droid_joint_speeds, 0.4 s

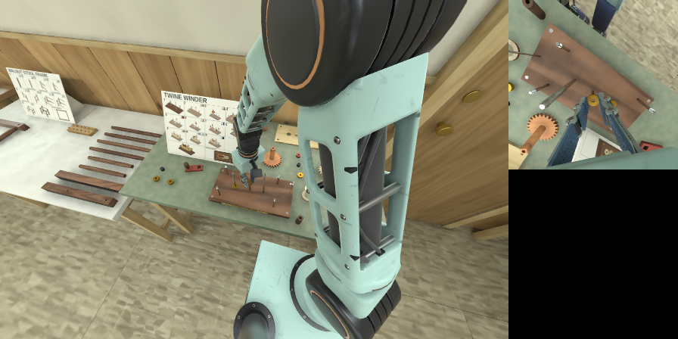R joints -51 25 -10 122 8 33 -17, 326 270 101, 0 0 -100, -79 61 0, 23. Torso joints 386. Base. Camera -11 155 691, 55 16 -82, 27 -96 0

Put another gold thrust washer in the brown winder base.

[0.01, 0.03, 0.01, 0.01, 0.01, -0.04, -0.01, 1.00, 0.000, 0.000, 0.000, 0.000]
